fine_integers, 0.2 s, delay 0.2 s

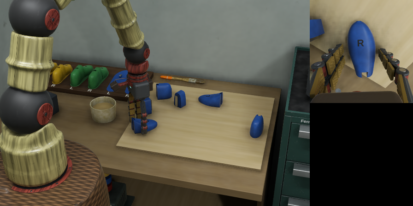R 519 -124 816, 0 0 -100, -80 -60 0, 72. Base. Camera -886 -600 1822, 81 24 -53, 27 -96 -2
51949,-12392,81614,-28112,13999,-58,7183,0,0,0

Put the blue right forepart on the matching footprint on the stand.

51964,-12423,81562,-28063,13970,-122,3024,0,17,2
